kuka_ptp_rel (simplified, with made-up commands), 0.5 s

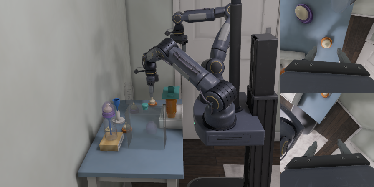R joints -17 -23 -25 111 -30 87 -51, 278 -380 1080, 0 0 -100, 71 -71 0, 70. L joints -42 70 16 61 -31 69 67, 445 -227 881, -1 0 -100, 1 -100 0, 68. Torso joints 487. Base. Camera 249 1444 1571, 15 -91 -38, -99 -13 -7

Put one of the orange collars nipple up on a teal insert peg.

L: PTP_REL {A1 0.13, A2 0.36, A3 -0.14, A4 -0.05, A5 -0.06, A6 -0.35, A7 -0.10}
